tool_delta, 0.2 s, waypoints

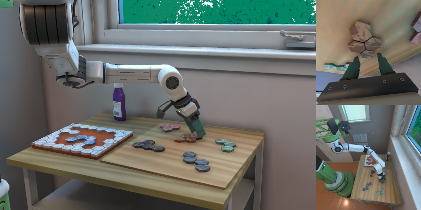R 132 460 1291, 43 89 16, -36 0 93, 52. Base. Camera 496, -1 27 96, 100 2 0

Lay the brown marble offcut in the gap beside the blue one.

R503500505 B500500500
